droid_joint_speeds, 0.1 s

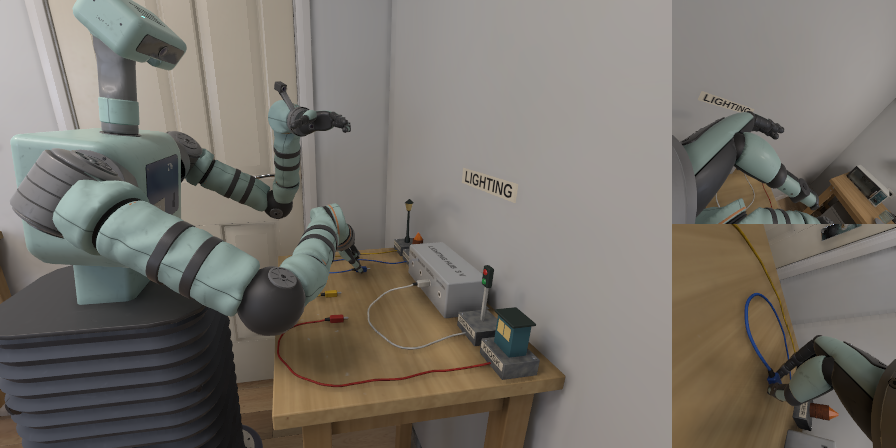R joints 63 31 -59 98 58 -60 2, 529 43 871, 50 -1 -86, 11 99 5, 3, tips 13 27 104, 14 47 106, 5 37 58. L joints 59 20 -11 126 -148 84 -109, 431 -39 1225, -19 -97 -14, -98 19 0, 81, tips 13 10 103, 18 -89 104, 3 -89 105. Torso joints 228. Base. Camera 365 -728 1248, 13 94 -31, 99 -14 -2

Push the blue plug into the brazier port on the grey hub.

[0.21, 0.31, 0.11, 0.19, 0.50, -0.07, -0.15, 1.00, 0.000, 0.000, 0.000, 0.002, -0.011, 0.001, 0.000, 0.000, -0.017, 0.00, 0.00, 0.00, 0.00, 0.00, 0.00, 0.00, 0.00, 0.000, 0.000, 0.000, 0.000, 0.000, 0.000, 0.000, 0.000, 0.000, 0.000, 0.000, 0.000, 0.00]
